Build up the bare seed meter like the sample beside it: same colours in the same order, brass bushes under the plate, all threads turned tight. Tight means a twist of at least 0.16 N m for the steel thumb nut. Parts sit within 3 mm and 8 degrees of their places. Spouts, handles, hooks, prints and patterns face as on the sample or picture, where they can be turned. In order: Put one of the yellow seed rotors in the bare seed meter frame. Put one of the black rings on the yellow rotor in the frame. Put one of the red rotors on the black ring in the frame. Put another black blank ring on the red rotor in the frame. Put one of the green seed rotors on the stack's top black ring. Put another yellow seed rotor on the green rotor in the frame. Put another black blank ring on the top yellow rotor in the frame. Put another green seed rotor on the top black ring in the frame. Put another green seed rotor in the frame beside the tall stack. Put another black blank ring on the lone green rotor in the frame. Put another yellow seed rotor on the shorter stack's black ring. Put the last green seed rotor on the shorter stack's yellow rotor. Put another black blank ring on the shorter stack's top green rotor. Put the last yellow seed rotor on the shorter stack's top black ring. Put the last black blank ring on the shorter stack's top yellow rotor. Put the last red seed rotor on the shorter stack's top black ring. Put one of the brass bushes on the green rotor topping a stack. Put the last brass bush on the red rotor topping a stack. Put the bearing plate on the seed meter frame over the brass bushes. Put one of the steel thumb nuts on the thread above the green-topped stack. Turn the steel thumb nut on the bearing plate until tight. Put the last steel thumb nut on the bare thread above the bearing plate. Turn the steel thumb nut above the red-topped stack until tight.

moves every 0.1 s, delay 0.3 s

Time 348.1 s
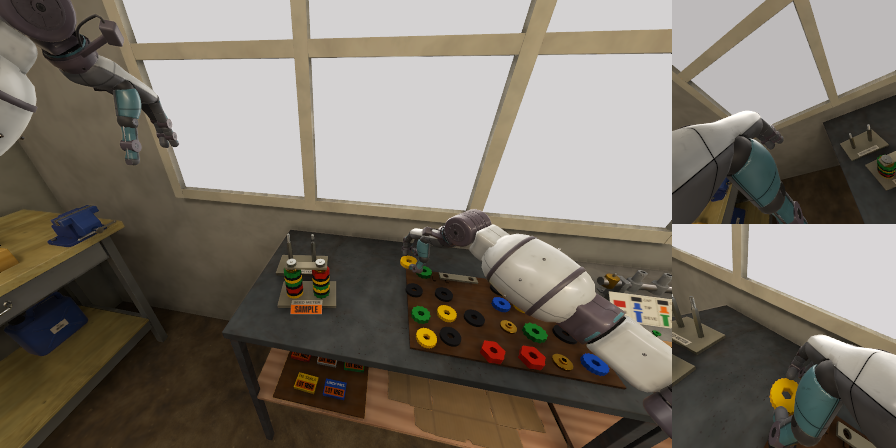C532 R558633412471596498492500600030t523523638i524593639m509555580e630598286 L400532387500600500507500400119t522514652i530370654m506370654e348552293

R446483518e465491531
R446482518e462490530
R446484518500500500500e460491529
R446484517e459490527
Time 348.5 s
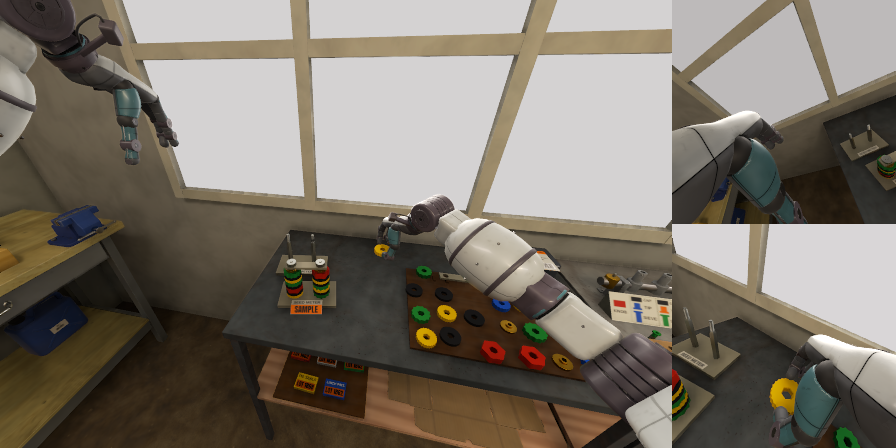C532 R537626419471596498492500600030t523523638i524593639m509555580e616598299 L400532387500600500507500400119t522514652i530370654m506370654e348552293

R446486517t501510497e457489526
R445488518e455489524
R444493518e452489522
R443500518501499500500e450491519
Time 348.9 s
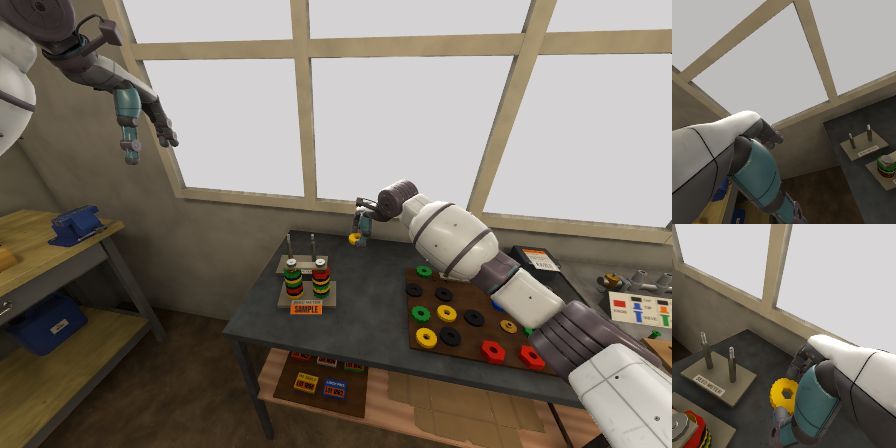C532 R515620427471596497491500600030t523523638i524593639m509555580e600593311 L400532387500600500507500400119t522514652i530370654m506370654e348552293

R444502519e449490517
R447505518e449490515
R450507516e451490512
R459505513
